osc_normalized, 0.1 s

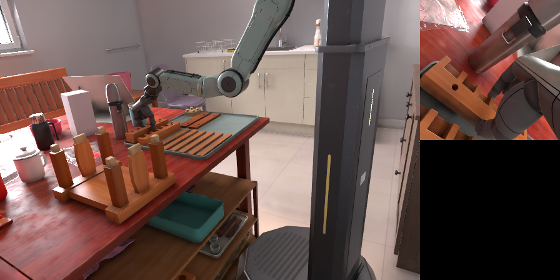R 723 170 59, 3 -17 -98, 98 19 0, 27, tips 20 23 148, 20 86 150, 8 53 77, -13 50 69. Base. Camera -407 902 469, 65 -66 -36, -73 -68 -9

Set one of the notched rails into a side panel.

[0.000, 0.000, 0.087, 0.000, 0.000, 0.000, 0.78, 0.000, 0.000, 0.000, 0.000, 0.000, 0.000, 0.000, 0.000, 0.000, 0.000, 0.005, -0.009, 0.000, 0.000, 0.000]
